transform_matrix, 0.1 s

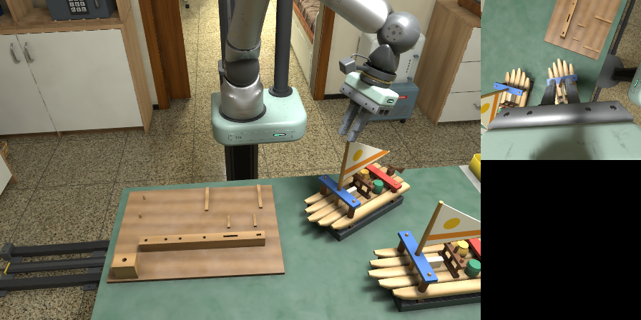R 495 203 291, 14 -33 -93, -92 -39 0, 19. Camera 1148 -72 780, -77 4 -64, 7 100 -3
matrix: 0.359 -0.923 0.141 0.495 -0.862 -0.386 -0.328 0.203 0.357 -0.004 -0.934 0.291; gripper: 0.019

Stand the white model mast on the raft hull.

matrix: 0.359 -0.923 0.140 0.476 -0.862 -0.386 -0.330 0.194 0.359 -0.002 -0.933 0.318
